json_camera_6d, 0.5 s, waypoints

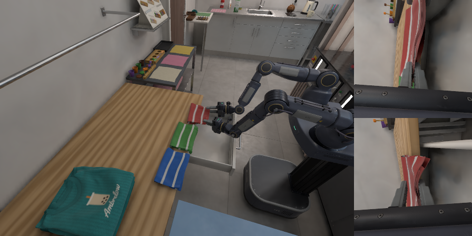R 237 -64 1242, -93 -2 37, 23 75 62, 22. L 199 25 1148, -76 -26 59, 23 75 62, 4. Base. Camera 1650, 0 -72 -69
{"right": {"position": [0.237, -0.064, 1.242], "rotation": [0.285, -0.662, 0.693, 0.229, 0.749, 0.622], "gripper": 0.022}, "left": {"position": [0.199, 0.025, 1.148], "rotation": [0.603, -0.611, 0.513, 0.229, 0.749, 0.622], "gripper": 0.004}, "base": [0.000, 0.000, 0.000]}

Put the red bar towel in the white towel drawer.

{"right": {"position": [0.241, -0.088, 1.262], "rotation": [0.285, -0.665, 0.690, 0.274, 0.746, 0.606], "gripper": 0.022}, "left": {"position": [0.199, 0.025, 1.148], "rotation": [0.603, -0.610, 0.513, 0.228, 0.749, 0.622], "gripper": 0.000}, "base": [0.000, 0.000, 0.000]}
